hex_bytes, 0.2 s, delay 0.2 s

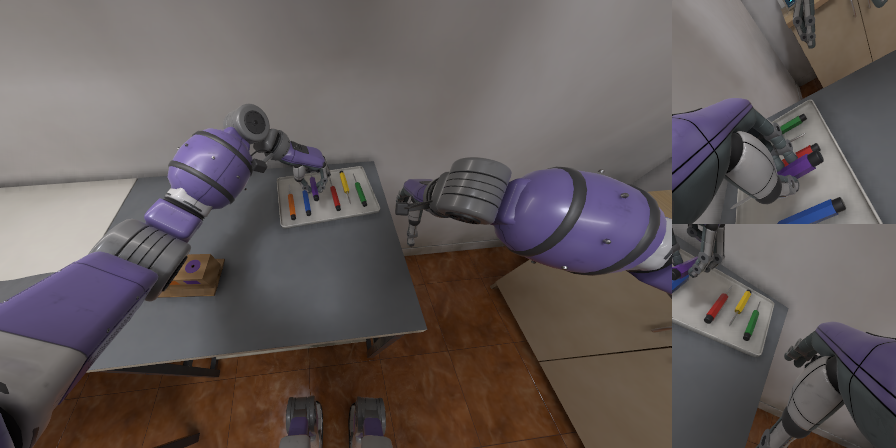R 158 404 304, 0 100 0, 0 0 100, 96, tips 15 -12 123, 21 106 124, 4 106 125, -13 107 122. L -58 432 431, 7 100 1, -95 7 -30, 12, tips 15 -32 124, 25 -59 125, 6 -59 125, -10 -41 60. Base. Head 0 54. Camera 1319, 0 81 58, 100 0 0

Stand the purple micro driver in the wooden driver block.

8008008008008008000008008008008008008008008008008008008008578867348C8891717FFF800800800800800800800800800800800800800800800800800
